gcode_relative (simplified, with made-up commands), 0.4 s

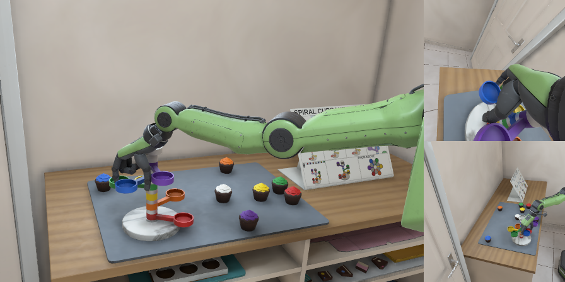R 777 -81 177, 0 0 -100, 99 14 0, 51, tips 15 2 124, 15 92 125, 6 44 74, -10 40 66. Base. Camera 133 739 671, 42 -84 -34, -88 -46 5

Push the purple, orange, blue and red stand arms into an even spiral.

G91 G1 X1.7 Y3.9 Z7.7 A0.2 B-1.1 C0.0 S50.2
